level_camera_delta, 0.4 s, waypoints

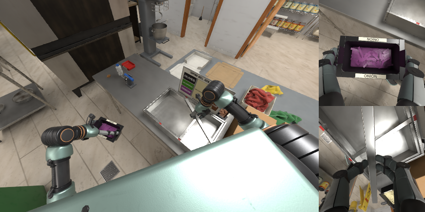R 232 579 307, 0 100 0, 95 0 31, 14, tips 0 -16 144, 12 15 145, -12 15 145. L -313 578 234, 20 86 48, 93 -1 -37, 126, tips 0 83 141, 12 -81 142, -12 -83 141. Base. Camera 1689, 0 83 55, 100 0 0

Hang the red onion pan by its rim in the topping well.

R490523537500526499486t500520490i500483493m500485494 L500500500t500475509i500520507m500521508 B500500500
